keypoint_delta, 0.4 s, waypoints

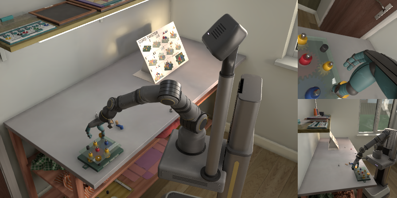R -257 1044 1197, 0 100 0, -99 0 11, 49, tips 15 6 104, 20 67 105, 6 68 106. Base. Camera 1110, 0 57 82, 100 0 0

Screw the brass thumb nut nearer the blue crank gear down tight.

R484500519493500498513501495t497511499i500500500m500500500 B500501500
